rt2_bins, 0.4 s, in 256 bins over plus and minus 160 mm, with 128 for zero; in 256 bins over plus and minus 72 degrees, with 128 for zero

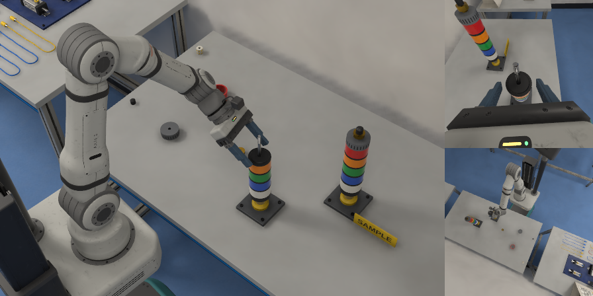R 464 -148 993, 19 -68 -71, -96 -28 1, 74. Base. Camera -240 -897 2194, 41 51 -75, 74 -67 -6

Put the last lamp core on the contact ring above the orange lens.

0 133 189 131 128 128 136 163 128 128 128
